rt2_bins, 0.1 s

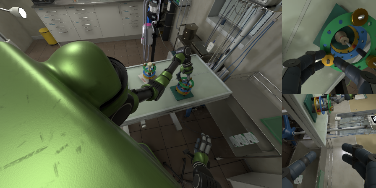R 408 -72 197, 90 40 -17, 16 7 99, 49, tips 0 -34 145, 12 33 146, -12 33 146. L 691 294 167, 0 0 -100, 9 -100 0, 15, tips 0 17 145, 12 -15 146, -12 -15 146. Base. Head 52 57. Camera 76 56 812, 34 43 -84, 79 -62 0

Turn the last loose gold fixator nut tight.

0 128 128 128 128 128 128 155 128 128 128 128 128 128 128 128 128 128 128 128 128 128 128 252 128 134 130 128 123 130 128 124 130 128 128 128 128 128
